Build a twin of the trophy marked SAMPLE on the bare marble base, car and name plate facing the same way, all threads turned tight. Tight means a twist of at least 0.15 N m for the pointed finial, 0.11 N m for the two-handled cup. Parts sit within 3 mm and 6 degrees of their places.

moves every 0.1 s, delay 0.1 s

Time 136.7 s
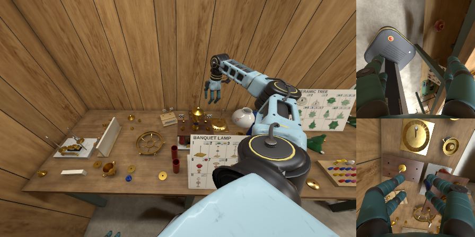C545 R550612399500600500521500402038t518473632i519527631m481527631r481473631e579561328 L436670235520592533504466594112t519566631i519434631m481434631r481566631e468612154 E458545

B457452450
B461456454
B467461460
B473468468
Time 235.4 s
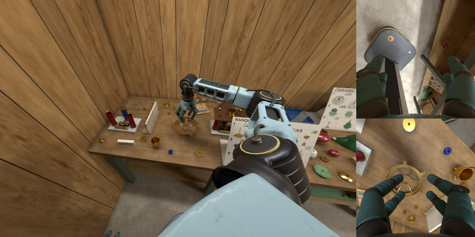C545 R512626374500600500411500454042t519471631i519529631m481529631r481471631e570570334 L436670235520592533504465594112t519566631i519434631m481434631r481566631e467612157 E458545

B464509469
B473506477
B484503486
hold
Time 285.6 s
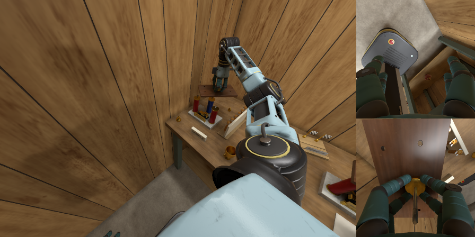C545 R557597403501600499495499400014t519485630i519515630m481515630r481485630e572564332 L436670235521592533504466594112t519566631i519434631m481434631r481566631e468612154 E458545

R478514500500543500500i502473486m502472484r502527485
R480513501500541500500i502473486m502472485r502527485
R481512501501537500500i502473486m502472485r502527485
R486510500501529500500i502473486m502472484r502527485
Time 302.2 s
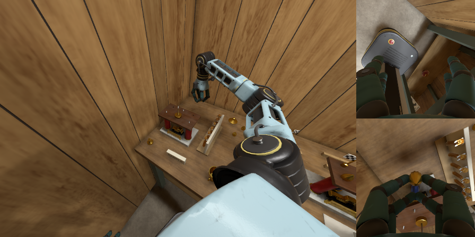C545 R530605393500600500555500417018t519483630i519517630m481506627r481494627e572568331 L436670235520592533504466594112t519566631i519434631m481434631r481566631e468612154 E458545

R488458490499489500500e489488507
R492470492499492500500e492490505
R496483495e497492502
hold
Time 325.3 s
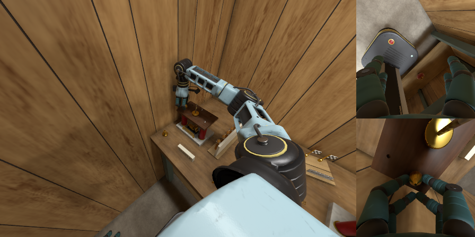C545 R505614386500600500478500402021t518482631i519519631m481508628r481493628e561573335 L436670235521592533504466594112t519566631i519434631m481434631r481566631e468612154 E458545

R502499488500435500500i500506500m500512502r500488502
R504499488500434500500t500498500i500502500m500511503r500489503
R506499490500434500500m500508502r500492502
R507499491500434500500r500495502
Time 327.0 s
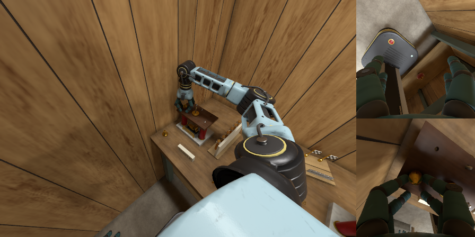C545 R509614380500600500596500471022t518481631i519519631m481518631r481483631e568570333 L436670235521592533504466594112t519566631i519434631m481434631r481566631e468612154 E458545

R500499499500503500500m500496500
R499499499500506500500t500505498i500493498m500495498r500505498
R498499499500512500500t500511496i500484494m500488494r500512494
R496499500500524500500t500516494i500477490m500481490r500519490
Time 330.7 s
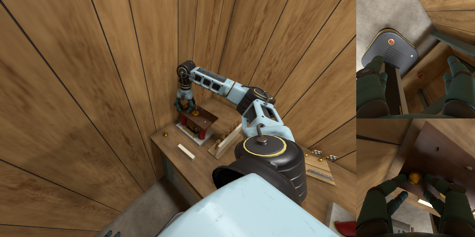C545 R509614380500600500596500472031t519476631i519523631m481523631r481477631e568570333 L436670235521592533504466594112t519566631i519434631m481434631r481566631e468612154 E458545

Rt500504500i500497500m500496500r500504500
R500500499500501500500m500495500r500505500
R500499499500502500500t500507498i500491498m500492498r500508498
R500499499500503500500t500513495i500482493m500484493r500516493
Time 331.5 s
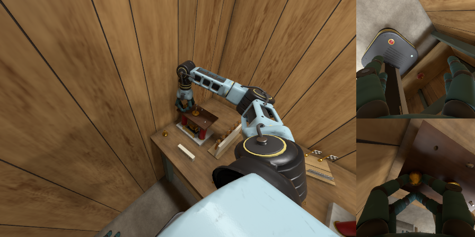C545 R508614380500600500594500465017t519483630i519517631m481506627r481494627e568570333 L436670235521592533504466594112t519566631i519434631m481434631r481566631e468612154 E458545

R494499504500552500500
R493499506500563500500
R494499508501570500500
R496499509501572500500
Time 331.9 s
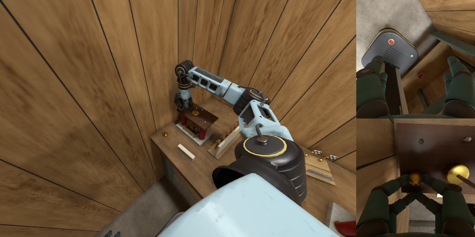C545 R507614381500600499563500423017t519484631i519517631m481506627r481494627e565571334 L436670235521592533504466594112t519566631i519434631m481434631r481566631e468612154 E458545

R498499510501573500500
R501499509500569500500
R501499506500550500500
R501499502500527500500
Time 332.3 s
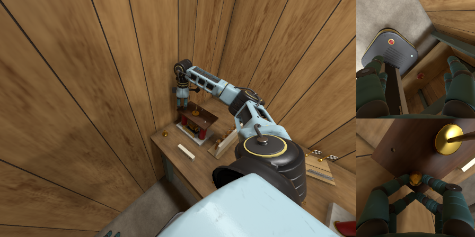C545 R506614385500600500485500401017t519484631i519517630m481506627r481494627e562573335 L436670235521592533504466594112t519566631i519434631m481434631r481566631e468612154 E458545

hold
hold
hold
hold
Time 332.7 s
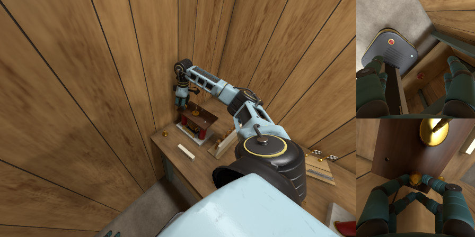C545 R506614386500600500462500407017t519484631i519517630m481506627r481494627e561573335 L436670235521592533504466594112t519566631i519434631m481434631r481566631e468612154 E458545

R500498497500493500500t500508497i500488496m500494497r500506497
R499498496500484500500t500501500i500501500m500499500r500499500
R499498493500466500500t500498500i500502500m500502500r500498500
R499499490500450500500t500496500i500504500m500504500r500496500
R500499488501439500500t500494500i500506500m500511501r500490501
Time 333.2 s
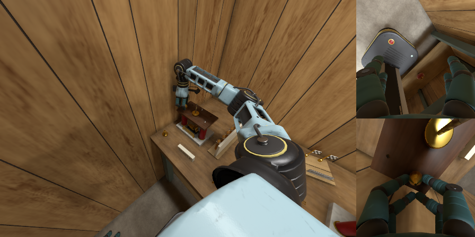C545 R506614385500600500478500403021t519482631i519519631m481507628r481492628e561573335 L436670235521592533504466594112t519566631i519434631m481434631r481566631e468612154 E458545

R502499488500435500500t500493500i500506500m500512502r500488502
R504499488500434500500t500497500i500502500m500511503r500489503
R506499490500434500500m500508502r500492502
R507499491500434500500t500501500
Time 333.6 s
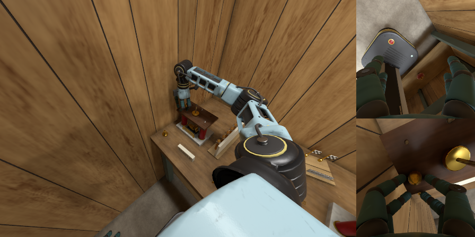C545 R506614382500600500548500412033t519475631i519524631m481518629r481482630e564572334 L436670235521592533504466594112t519566631i519434631m481434631r481566631e468612154 E458545

R508499493500438500500t500501500m500503501
R507499495500455500500
R504499497r500499500
Rm500501500
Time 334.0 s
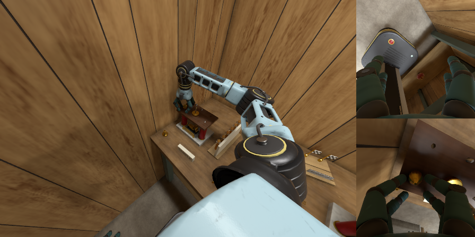C545 R508614380500600500593500464031t519476631i519524631m481523631r481478631e568570333 L436670235521592533504466594112t519566631i519434631m481434631r481566631e468612154 E458545

hold
hold
Rt500506500i500495500m500494500r500505500
Rt500503500i500498500m500498500r500501500
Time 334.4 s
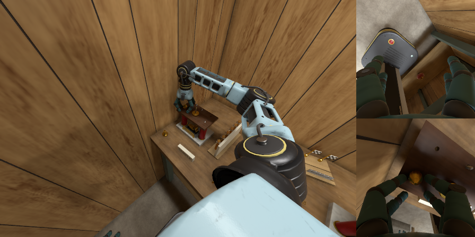C545 R509614380500600500596500471031t519476631i519523631m481523631r481477631e568570333 L436670235521592533504466594112t519566631i519434631m481434631r481566631e468612154 E458545

Rt500506499i500491498m500491498r500509498
R500499499500501500500t500505500i500496500m500495500r500504500
R500499499500502500500i500496500
R500499499500503500500t500499500i500502501m500497501r500502501
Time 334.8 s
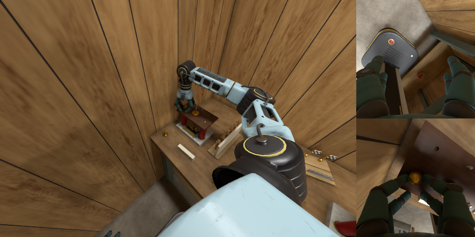C545 R509614380500600500596500471020t519482631i519519631m481516630r481483630e568570333 L436670235521592533504466594112t519566631i519434631m481434631r481566631e468612154 E458545

R499499500500506500500t500498500m500497501r500503501
R498500500500512500500m500497500r500504501
R496499501500524500500t500507498i500491497m500494497r500506497
R495499502500537500500t500513496i500482494m500486493r500513494
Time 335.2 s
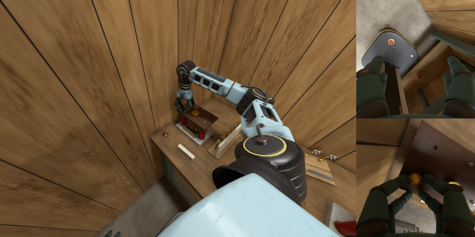C545 R508614380500600500592500462023t519480631i519520631m481513631r481486631e568570333 L436670235521592533504466594112t519566631i519434631m481434631r481566631e468612154 E458545

R493499504500552500500t500517494i500476490m500480490r500519490
R493499506500563500500m500485492r500515492
R494499508500569500500i500477490m500488494r500512494
R496499509501572500500
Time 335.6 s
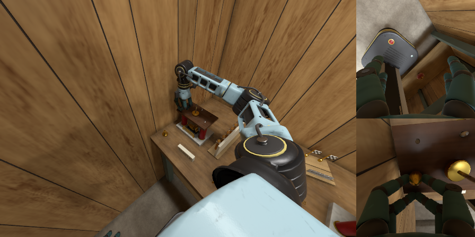C545 R506614382500600500555500416018t519484631i519517631m481505627r481494627e565571334 L436670235521592533504466594112t519566631i519434631m481434631r481566631e468612154 E458545

R498499510501572499500
R500499509500569499500
R501499506500549500500
R501499503500527500500
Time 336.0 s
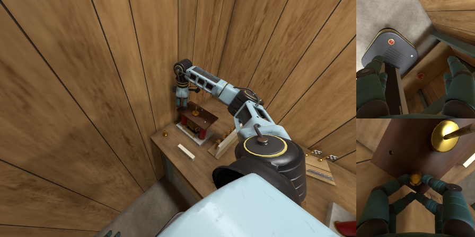C545 R506614386500600500477500403017t519484631i519517631m481505627r481494627e561573335 L436670235520592533504466594112t519566631i519434631m481434631r481566631e468612154 E458545

hold
hold
hold
hold
R499498497501493500500t500508497i500488496m500494497r500506497
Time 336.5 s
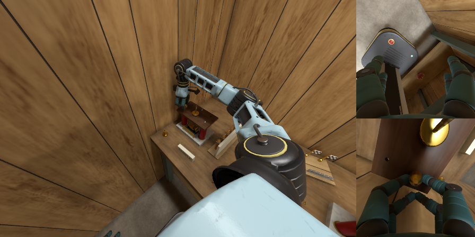C545 R506614386500600500463500407017t519484631i519517631m481505627r481494627e561573335 L436670235521592533504466594112t519566631i519434631m481434631r481566631e468612154 E458545

R499498496501484500500t499500500i500499500m500501500r500501500
R499499493500467500500t500498500i500502500m500502500r500498500
R499499490500451500500t500496500i500504500m500504500r500496500
R500499488500440500500t500494500i500507500m500511501r500490501
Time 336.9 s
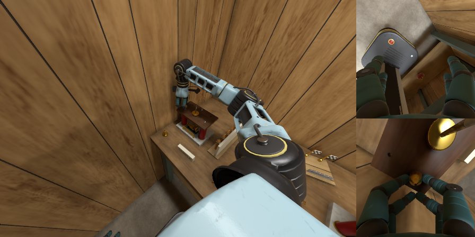C545 R505614385500600500485500401022t519481631i519519631m481507628r481492628e561573335 L436670235521592533504466594112t519566631i519434631m481434631r481566631e468612154 E458545

R502499488500435500500t500494500i500505500m500513502r500488502
R504499488500434500500t500497500i500502500m500512503r500489503
R506499490500434500500m500508502r500492502
R508499491500434500500t500501500
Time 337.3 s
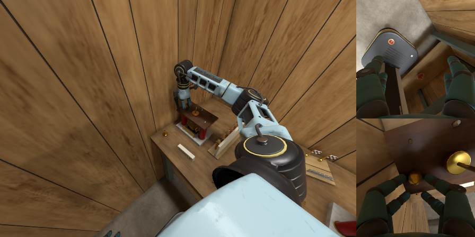C545 R506614382500600500556500417032t519476631i519524631m481520630r481480630e564572334 L436670235521592533504466594112t519566631i519434631m481434631r481566631e468612154 E458545

R509499493500437500500m500503501
R506499495500455500500
R503499497
R501499498500492500500
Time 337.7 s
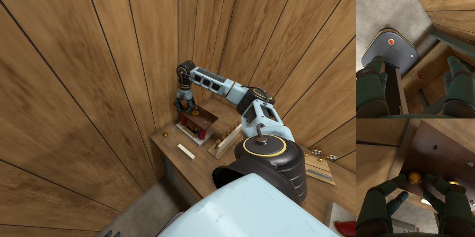C545 R508614380500600500595500468031t519477631i519524631m481523631r481477631e568570333 L436670235521592533504466594112t519566631i519434631m481434631r481566631e468612154 E458545

hold
hold
hold
R500499499t500511500i500489500m500489500r500510500
Rt500503499i500494498m500494498r500505499
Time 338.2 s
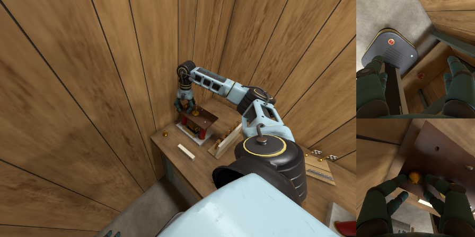C545 R509614380500600500596500471031t519477631i519524631m481523631r481477631e568570333 L436670235521592533504466594112t519566631i519434631m481434631r481566631e468612154 E458545

R500500500500501500500t500503500i500496500m500496500r500503500
Rt500499500m500495500r500504500
R500499499500502500500i500501500m500497501r500503501
R499499499500503500500m500496500r500504500
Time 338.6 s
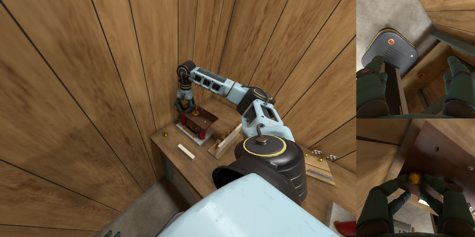C545 R509614380500600500596500471022t519481631i519519631m481516631r481483630e568570333 L436670235521592533504466594112t519566631i519434631m481434631r481566631e468612154 E458545

R499499499500506500500t500504499i500494499m500496499r500503499
R498499499500512500500t500510497i500485495m500488495r500511495
R497499500500524500500t500515495i500477491m500481491r500518491
R495499502500537500500t500515494i500477490m500483491r500517491
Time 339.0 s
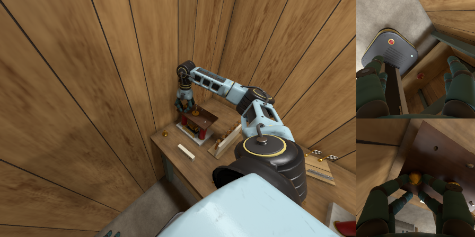C545 R508614380500600500594500465019t519482631i519518631m481510630r481489630e568570333 L436670235521592533504466594112t519566631i519434631m481434631r481566631e468612154 E458545

R493499504500552500500t500516494i500477490m500487493r500513494
R493499506500563500500
R494499508500569500500t500515494
R496499509501572500500
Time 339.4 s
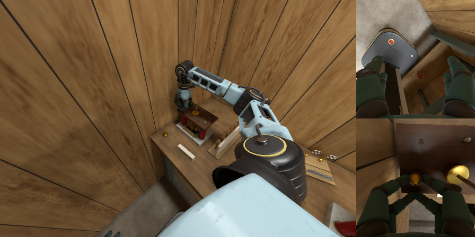C545 R507614382500600500563500422017t519483631i519517631m481505627r481494627e565571334 L436670235521592533504466594112t519566631i519434631m481434631r481566631e468612154 E458545

R498499510501573500500
R500499510500569499500
R501499507500549500500
R501499503500527500500
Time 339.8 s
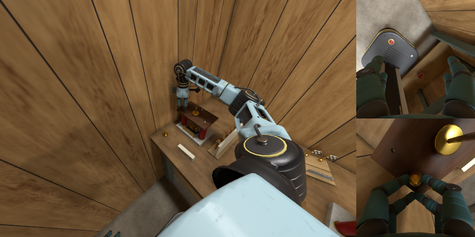C545 R506614385500600500485500401017t518483631i519517631m481505627r481494628e562573335 L436670235521592533504466594112t519566631i519434631m481434631r481566631e468612154 E458545

hold
hold
hold
hold
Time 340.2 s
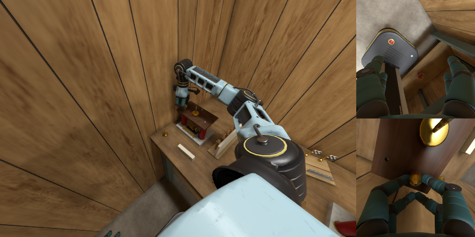C545 R506614386500600500462500407017t518483630i519517631m481505627r481494628e561573335 L436670235521592533504466594112t519566631i519434631m481434631r481566631e468612154 E458545

R499498498500493500500t500507498i500488496m500494497r500507497
R499498496500484500500t500501500i500501500m500499500r500499500
R499498493500466500500t500498500i500502500m500502500r500498500
R499499490501450500500t500496500i500504500m500504500r500496500
R500499488501439500500t500493500i500506500m500512501r500490501
